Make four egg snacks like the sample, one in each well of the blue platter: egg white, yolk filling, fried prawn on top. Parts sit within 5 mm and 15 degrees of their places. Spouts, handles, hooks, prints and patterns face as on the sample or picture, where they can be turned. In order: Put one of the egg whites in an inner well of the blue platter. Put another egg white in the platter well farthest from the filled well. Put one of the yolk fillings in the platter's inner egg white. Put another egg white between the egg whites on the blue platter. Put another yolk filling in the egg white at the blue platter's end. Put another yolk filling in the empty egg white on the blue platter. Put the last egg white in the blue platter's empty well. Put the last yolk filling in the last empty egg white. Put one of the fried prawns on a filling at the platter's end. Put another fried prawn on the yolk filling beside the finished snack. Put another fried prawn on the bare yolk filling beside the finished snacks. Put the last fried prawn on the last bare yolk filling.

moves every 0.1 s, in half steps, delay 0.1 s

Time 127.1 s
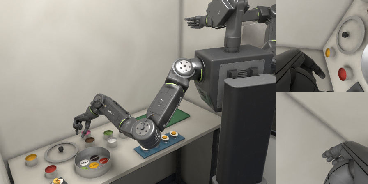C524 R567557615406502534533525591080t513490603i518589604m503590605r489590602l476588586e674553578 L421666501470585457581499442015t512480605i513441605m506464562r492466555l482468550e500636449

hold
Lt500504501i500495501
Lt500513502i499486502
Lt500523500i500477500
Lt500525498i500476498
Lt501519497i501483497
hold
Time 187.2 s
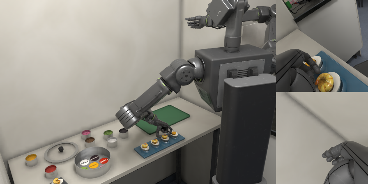C524 R567557615406502534533525591080t513490603i518589604m503590605r489590602l476588586e674553578 L527712555512596476406503465024t513486591i513436591m505464560r492467553l482467548e481641494

L500458513509498505500t500501500i500499500r500500502l500500501
L501446538520496508500l500500501
L501450571529492513500l501500501
L499462603537490517500r500499501l501500501
L498478623544488521500
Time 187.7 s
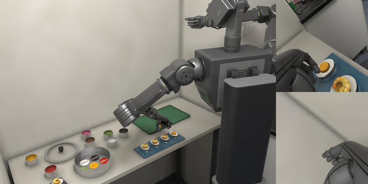C524 R567557615406502534533525591080t513490603i518589604m503590605r489590602l476588586e674553578 L526704562508599487407502463025t513487591i513435591m505464562r492467555l482467549e479639494

L499490634546486522500l500500501
L500502631545486523500
L499518621542488522500
L501534598536490520500
L501548566533492517500
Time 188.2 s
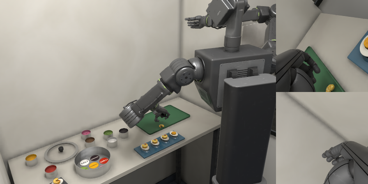C524 R567557615406502534533525591080t513490603i518589604m503590605r489590602l476588586e674553578 L525704589493599515410501455025t513487591i513435591m505464562r492466556l482467550e484645503

L503552538528492515500
L502548517520494513500
L502536504513496509500
hold
hold
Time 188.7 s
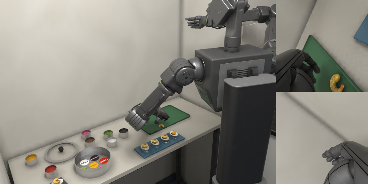C524 R567557615406502534533525591080t513490603i518589604m503590605r489590602l476588586e674553578 L525713596484594530412500452025t513487591i513435591m505464562r492466556l482467550e490651505

L501502497
hold
hold
L502514499
L502526499
L502534499
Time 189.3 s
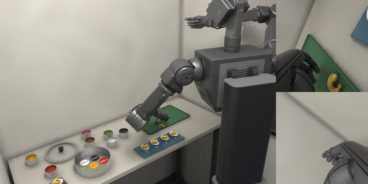C524 R567557615406502534533525591080t513490603i518589604m503590605r489590602l476588586e674553578 L525714596484594530413500452025t513487591i513435591m505464562r492466556l482467550e491652505

L501532497t500497500i500503500
L501524497t501492500i501508500
L501514497t501493500i500502500
L501508497t500498499i500501499m500500499r500500498l500500499
Lt500501500i500503500m500500501r499500500l501500500
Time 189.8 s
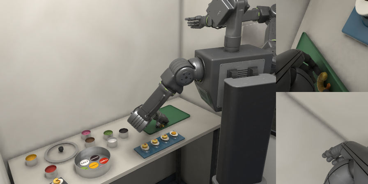C524 R567557615406502534533525591080t513490603i518589604m503590605r489590602l476588586e674553578 L525720596484594530413500452017t514481591i514439591m505464562r492466556l482467550e493653506

Lt500501500
Lt501497500r500500501
Lt500499500i500501500
Lt500498499i500501499m500500498r500500498l500500499
L498498501m500500497l500500498
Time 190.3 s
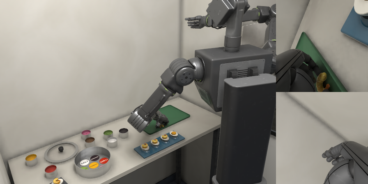C524 R567557615406502534533525591080t513490603i518589604m503590605r489590602l476588586e674553578 L525720596484594530413500452017t514482591i514441592m505464563r492466556l483467550e493653506

L494498505t500497499i500503499r500500497
L487498509m500500497l500500498
L483498511r500500498
L481498511500504500500r500499498
L481498511500512500500m500499499l500499499
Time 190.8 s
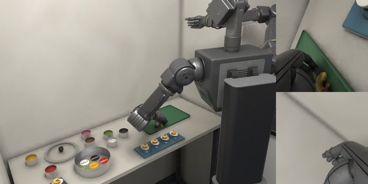C524 R567557615406502534533525591080t513490603i518589604m503590605r489590602l476588586e674553578 L523720597484594530412500452015t514480590i514442591m505464558r492466552l482467547e493653507

L485500510500522500500
L489500505500534500500
L495500503501542502500
L497498499501548502500
L499500498500550500500
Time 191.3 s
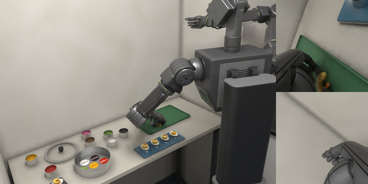C524 R567557615406502534533525591080t513490603i518589604m503590605r489590602l476588586e674553578 L520720599489594533405500469015t514480590i514442591m505463558r492465551l482466547e491651512

L501498497500550500500
L502498499500550500500
L502498499500550500500
L502498499500546500500
L500498500500538500500
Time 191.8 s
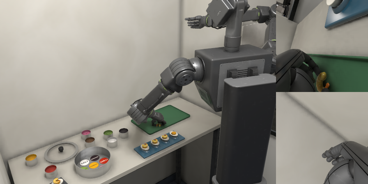C524 R567557615406502534533525591080t513490603i518589604m503590605r489590602l476588586e674553578 L521720599501594535400500503015t514480590i514442591m505463558r492465551l482466547e492650519

L502498499500528500500
hold
Lt500499500i500502500
L501496497t500500499i500501500
L501494497t500501500i500499500
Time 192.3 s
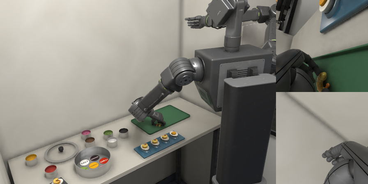C524 R567557615406502534533525591080t513490603i518589604m503590605r489590602l476588586e674553578 L521720599507594534402500519015t514480590i514441592m505463558r492465551l482466547e494649524

L499490498t500502500i500498500
L499486498t500503500i500497499
L501478497t499504500i499496500
L501472497t499505500i499495500m500500502r500500502l500500501
L502470499m500501504r500501503
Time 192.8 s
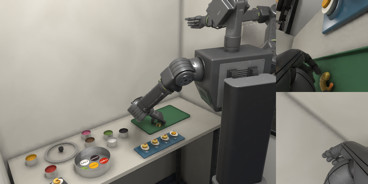C524 R567557615406502534533525591080t513490603i518589604m503590605r489590602l476588586e674553578 L521718599507594534402500519021t513484590i514438591m505463558r492465551l482466547e493649523

L502474499l500500501
Lr500501502l500500501
Lm500500501r500500502l500500501
Ll500500501
Ll500500501
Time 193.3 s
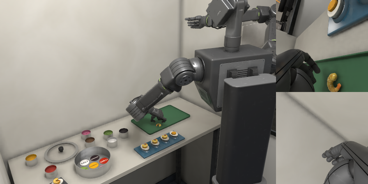C524 R567557615406502534533525591080t513490603i518589604m503590605r489590602l476588586e674553578 L521714599507594534402500519025t513487590i513435591m505464562r492466555l482466548e491647522

L501498497l501501502
hold
L501498497498494501500
L502498499498488501500
L502498499496478500500
L502498499494470501500
L502498499491462500500
L501498497491456500500
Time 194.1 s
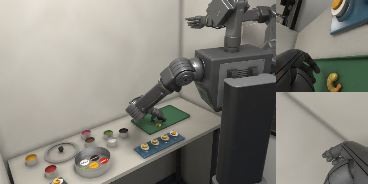C524 R567557615406502534533525591080t513490603i518589604m503590605r489590602l476588586e674553578 L521714599503595532400500509025t513487590i513435591m505464562r492466556l482467550e490648520

L503498496491454500500
L501498497491452500500
L502498499490450498500
L502498499492450497500
L502498499491450495500
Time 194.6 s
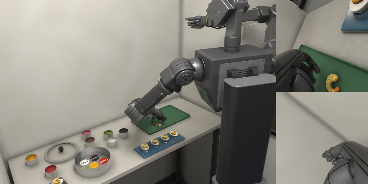C524 R567557615406502534533525591080t513490603i518589604m503590605r489590602l476588586e674553578 L520714599494597525403500478025t513487590i513435591m505464562r492466556l482467550e489648516

L502498499491450495500
L500498500491450495500
L501498497491450495500
L501498497493450495500
L501498497492450493500
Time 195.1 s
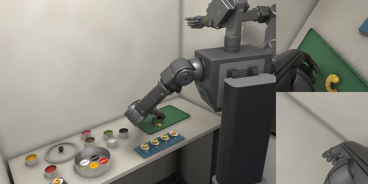C524 R567557615406502534533525591080t513490603i518589604m503590605r489590602l476588586e674553578 L520714599489598516416500446025t513487590i513435591m505464562r492466556l482467550e489649512

L502498499494450492500
L502500499494450492500
L502498499494450492500
L501498497494450492500
L501498497494450492500
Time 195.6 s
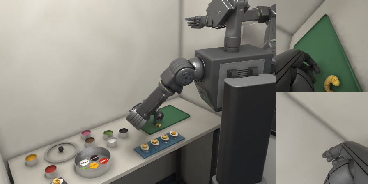C524 R567557615406502534533525591080t513490603i518589604m503590605r489590602l476588586e674553578 L520714599491599507439500420025t513487590i513435591m505464562r492466556l482467550e492652508

L501498497496450491500
L501500497496450493500
L502498499498450492500
L502500499498450492500
L499498498497450490500
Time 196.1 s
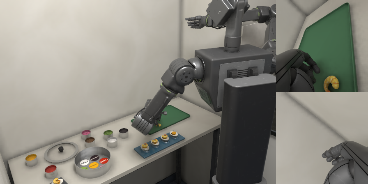C524 R567557615406502534533525591080t513490603i518589604m503590605r489590602l476588586e674553578 L520714598496600501470500405025t513487590i513435591m505464562r492466556l482467550e498657504

L499498498499450489500
L499500498499450489500
L501500497500452491500
L501500497502452490500
L501498497503450492500
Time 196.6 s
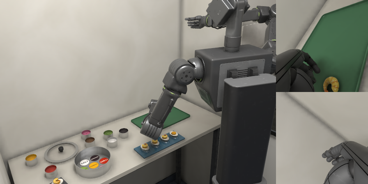C524 R567557615406502534533525591080t513490603i518589604m503590605r489590602l476588586e674553578 L520714598503600500504499400025t513487590i513435591m505464562r492466556l482467550e508663501

L501498497503450492500
L501498497503450492500
L501498497505450491500
L501500497505450491500
L501500497505450491500e547512501
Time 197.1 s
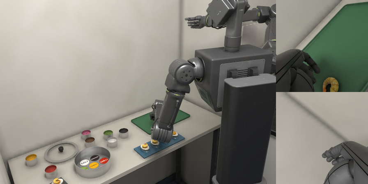C524 R567557615406502534533525591080t513490603i518589604m503590605r489590602l476588586e674553578 L520714598509600503537500407025t513487590i513435591m505464562r492466556l482467550e520667500

L501500497505450491500e524506504
L501500497505450493500e505502506
L501498497507450492500e497500508
L501498497508452494500e506502508
L501498497508452494500e512502510
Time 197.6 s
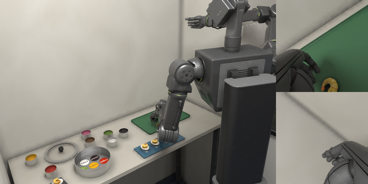C524 R567557615406502534533525591080t513490603i518589604m503590605r489590602l476588586e674553578 L521714598513599511567499426025t513487590i513435591m505464562r492466556l482467550e525669500

L501500497508452494500e517502512
L501498497509454496500
L502498499509458496500
L502498499507464496500
L501500497505470497500
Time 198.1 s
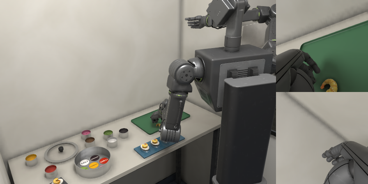C524 R567557615406502534533525591080t513490603i518589604m503590605r489590602l476588586e674553578 L521714598512597521587500451025t513487590i513435591m505464562r492466556l482467550e529670501

L501500497504476498500
L501500497504482498500
hold
hold
hold
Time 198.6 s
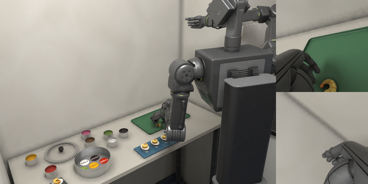C524 R567557615406502534533525591080t513490603i518589604m503590605r489590602l476588586e674553578 L521714599510596525594500466025t513487590i513435591m505464562r492466556l482467550e535670503

hold
hold
L499512498
L499524498501498502500
L499532498e496500506
L499530498t501498500i501503500
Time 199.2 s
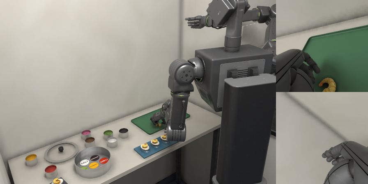C524 R567557615406502534533525591080t513490603i518589604m503590605r489590602l476588586e674553578 L521716599509596526594500467025t513487590i513435591m505464562r492466556l482467550e535670503

L498522496t501496500i501505500
L501514497
L501508497i500505500
Lt500498500i500505500
Li500505500
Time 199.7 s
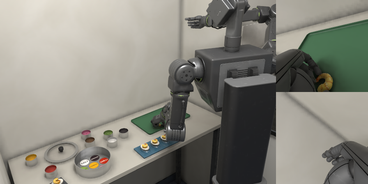C524 R567557615406502534533525591080t513490603i518589604m503590605r489590602l476588586e674553578 L521720599508596526594500467018t514483590i514441591m505464562r492466556l482467550e534670503

Li501500500
Li500502499r500500499l500500499
Lt500497499i500503498m500500498r500500497l500500498
L499492498500502500500m500500497
L499478498500504500500t501496499i501505499l501500498
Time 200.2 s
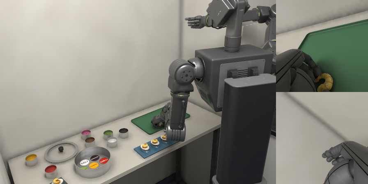C524 R567557615406502534533525591080t513490603i518589604m503590605r489590602l476588586e674553578 L521720599509596526594500467016t514482590i514443591m505464561r492466554l482467549e535670503

L499466498500512500500m500500497r500500498l501500498
L501460497500522500500m500500497r500500498
L501460497500532500500t500497499r500500498l500500498e450494484
L500458496500542500500m500500497r500500498l500500498e432490480
L501458493500548500500e422486478
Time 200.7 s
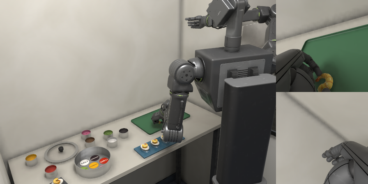C524 R568557615406502534533525591080t513490603i518589604m503590605r489590602l476588586e674553578 L521714598512596524590500456014t514480590i515443592m505464557r492466551l483467546e531670501

L505458488500550500500e424482477
L510460484500552500500
L514462478499552498500i500505498m500499499r500499499l500499499
L516468474499552498500
L518472469499552498500
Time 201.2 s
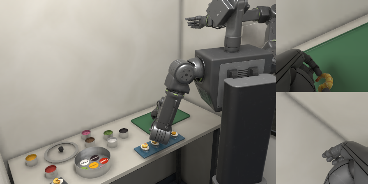C524 R567557615406502534533525591080t513490603i518589604m503590605r489590602l476588586e674553578 L522706596519596519569500428014t515480591i514443592m505463554r492466549l482467545e516666496

L519478466500552500500
L520484464500552500500t499498499i501505498r499499499l500499499
L522488463500552500500
L522494463499552498500
L524496462499552498500
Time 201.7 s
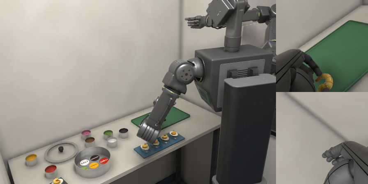C524 R567557615406502534533525591080t513490603i518589604m503590605r489590602l476588586e674553578 L526702589524597511539500408014t514480591i514443592m505463554r491465548l482465544e503660491

L524498462499552498500
L524498462499552498500
L524500462500552500500
L524498462500552500500
L524498462500550500500
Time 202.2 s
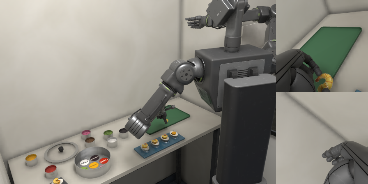C524 R567557615406502534533525591080t513490603i518589604m503590605r489590602l476588586e674553578 L531702581526596501504500400014t514480591i514443592m505463554r491465548l482465543e491651489

L522498463499550498500
L522500463499552498500
L524500462499552498500
L524500462499552498500
L524502462500552500500
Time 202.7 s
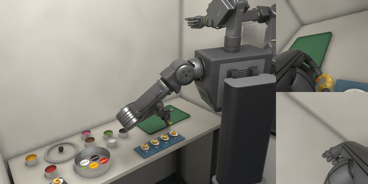C524 R567557615406502534533525591080t513490603i518589604m503590605r489590602l476588586e674553578 L536702574525596492469500405014t514480591i514443591m505463554r491465548l482465543e481642492

L524502462500552500500
L523506464500550500500
L522506467499546498500
L518510473499540498500
L514512478500534500500
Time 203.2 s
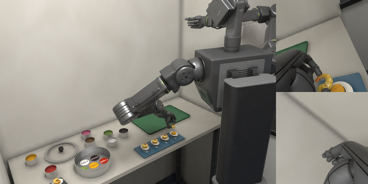C524 R567557615406502534533525591080t513490603i518589604m503590605r489590602l476588586e674553578 L540703566521596483439500421014t514480591i514443591m505463554r491465548l482465543e478637497

L511514486500528500500
L507512492500522500500
L505508496
L501504497500508500500
hold
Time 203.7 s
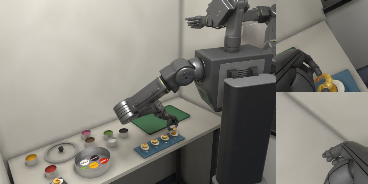C524 R567557615406502534533525591080t513490603i518589604m503590605r489590602l476588586e674553578 L541706564518596480427500432014t514480591i514443591m505463554r491465548l482465543e478638500

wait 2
L502500499
L502502499
L502512499500496500500
L501524497499494498500
L501530497
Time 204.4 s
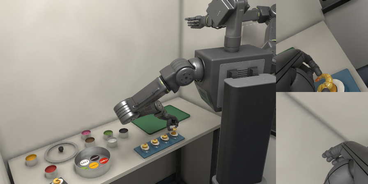C524 R567557615406502534533525591080t513490603i518589604m503590605r489590602l476588586e674553578 L541707564518596480426500433014t514480591i514443591m505463554r491465548l482465543e478638500

L501528497i500504499
L501520497500498500500t500499500i500501500
Lt500501500i500499500
Lt500502500i500499500
Lt500503500i500498500
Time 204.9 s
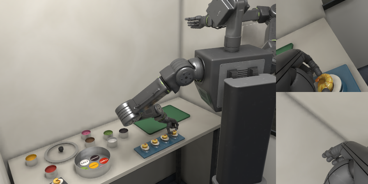C524 R567557615406502534533525591080t513490603i518589604m503590605r489590602l476588586e674553578 L541712564520596480428500431015t514480591i514442592m505463554r491465548l482465543e480641500

Lt500503500i500498500
Lt499506500i499494500m500500501r500500501l500500501
Lt499504500m500501504l500501503
Lm500501506r500501505
Lt500499500i500501500m500500507l500501505
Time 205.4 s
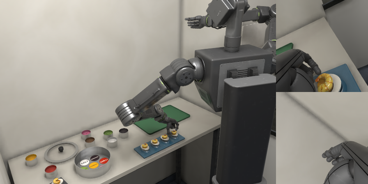C524 R567557615406502534533525591080t513490603i518589604m503590605r489590602l476588586e674553578 L541712564520596480428500431024t513486591i513437592m505463555r491465549l482466544e480641500

L501490497i500502499m500500505r500501505l501501504
L501476497t501496499i501505499m500500501r500500502l501500502
L499452503500504500500t500497500i500502500m500500501r500500502l501500502
L496430511500510500500t500499500i500502500l500500501
L485414529500518500500t500497499i500503499m500500498r500500499l500500499
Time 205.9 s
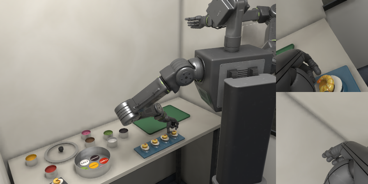C524 R567557615406502534533525591080t513490603i518589604m503590605r489590602l476588586e674553578 L541709564519596480428500431020t514484590i514439591m505464561r491466554l482467549e479639499

L472406552500524500500t500501500i500500499m500500501r500500501l500501500
L461412570500526500500t500503503i499497503m500500501
L455424577500526500500t500511511i498486512l500500501
L459438576500522500500t501520513i499475513
L464450567500520500500t500524509i500478509
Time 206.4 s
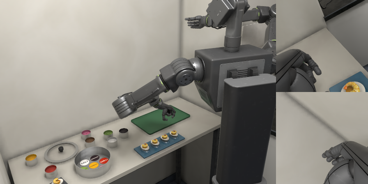C524 R567557615406502534533525591080t513490603i518589604m503590605r489590602l476588586e674553578 L535692574516596477419500442024t513486594i513436596m505463562r491466556l482468550e476635507

L470462552500514500500
L479470539500512500500t499509500i501494500
L485480525
Lt499501500
hold
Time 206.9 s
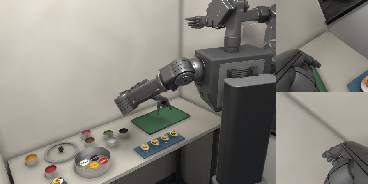C524 R567557615406502534533525591080t513490603i518589604m503590605r489590602l476588586e674553578 L529685585514596476413500451060t513510603i513412604m505463563r491466556l482467550e478634517

hold
hold
L503498496
L500498487
L496498473
L489500454
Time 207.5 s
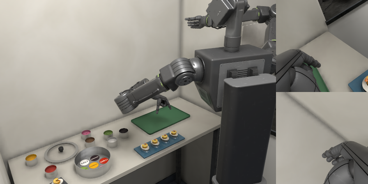C524 R567557615406502534533525591080t513490603i518589604m503590605r489590602l476588586e674553578 L528684585514596476413500451060t512511603i513412604m505463563r491466556l482467550e478634517

L484500441
L484500435
L485498438
L489498450
L492500461
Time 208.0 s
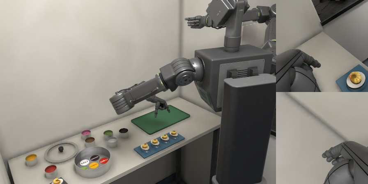C524 R567557615406502533533525591080t513490603i518589604m503590605r489590602l476588586e674553578 L525684574514596476413500451060t512511603i513412604m505463563r491466556l482467550e473630508

hold
hold
L502498495
hold
hold
